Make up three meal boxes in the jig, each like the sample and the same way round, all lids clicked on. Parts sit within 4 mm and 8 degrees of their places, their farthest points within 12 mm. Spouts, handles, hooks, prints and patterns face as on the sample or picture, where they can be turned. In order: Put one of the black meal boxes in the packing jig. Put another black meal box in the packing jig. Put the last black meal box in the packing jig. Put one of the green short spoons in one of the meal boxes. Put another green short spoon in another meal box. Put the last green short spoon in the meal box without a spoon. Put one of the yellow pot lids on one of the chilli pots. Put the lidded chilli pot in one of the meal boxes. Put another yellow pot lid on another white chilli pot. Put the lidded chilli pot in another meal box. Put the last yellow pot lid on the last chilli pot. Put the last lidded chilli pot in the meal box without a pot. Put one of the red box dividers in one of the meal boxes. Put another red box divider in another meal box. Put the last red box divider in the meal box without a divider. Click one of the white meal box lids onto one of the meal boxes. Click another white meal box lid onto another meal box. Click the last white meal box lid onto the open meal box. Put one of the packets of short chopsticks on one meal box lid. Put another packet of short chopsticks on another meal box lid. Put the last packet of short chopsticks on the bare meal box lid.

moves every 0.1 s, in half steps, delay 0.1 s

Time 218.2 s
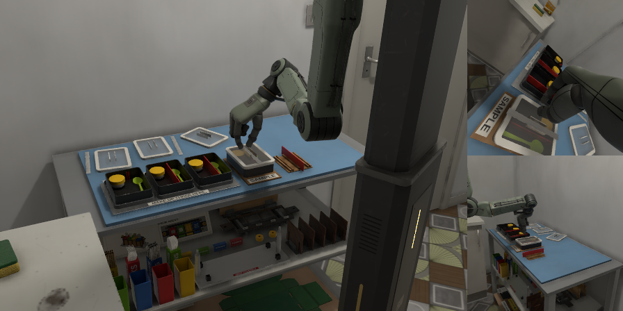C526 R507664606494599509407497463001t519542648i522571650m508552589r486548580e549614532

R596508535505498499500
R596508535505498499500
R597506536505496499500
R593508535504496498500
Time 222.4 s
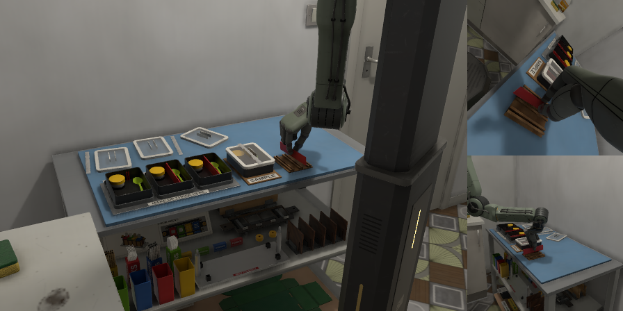C526 R546675620493598516409500459000t519547648i522564650m508553577r486550569e557611545

R428450472501502503500
R413458463500502504500
R407462460500502504500
R405464461500502504500
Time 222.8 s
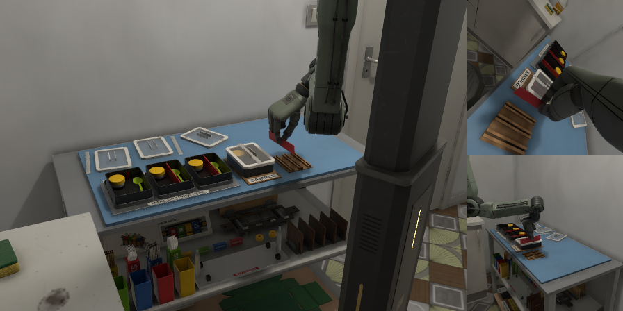C526 R533663615492598516408499460000t519547648i522564650m508554576r486552568e553613538

R404466463500502507500
R406466462500502507500
R406466462500502507500
R405464461500502507500
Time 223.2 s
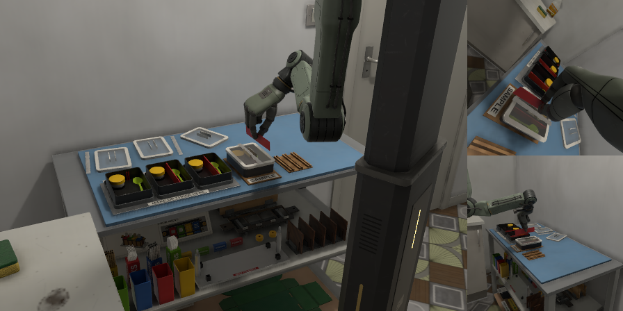C526 R513656607490598517408497461000t519547648i522564650m508554576r486552568e551614529

R405464461500502507500
R405464461
R405466461499502506500
R405466461500502507500
